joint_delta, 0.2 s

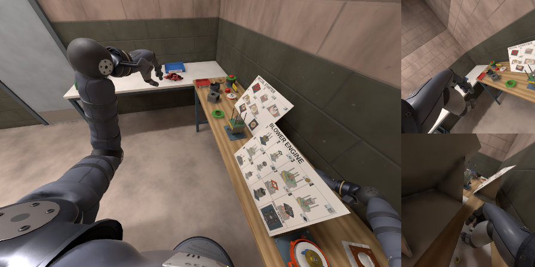R joints 19 44 -14 59 105 -61 -64, 543 -382 899, 5 41 -91, 80 52 28, 10, tips 15 29 124, 15 64 125, 6 43 74, -10 40 66, -21 39 60. L joints 48 32 2 128 32 -104 18, 539 299 1345, 50 -1 -87, -87 0 -50, 17, tips 15 -27 123, 23 -54 125, 5 -66 125, -10 -41 61, -22 -40 55. Torso joints 844. Base. Camera 127 22 1556, 66 19 -72, 27 -96 0

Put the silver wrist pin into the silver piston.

R492491494511488520510499t500500501i500500500m500500501l501500500 L500500500500500500500501t501499500r500500499l500500500 B500500500
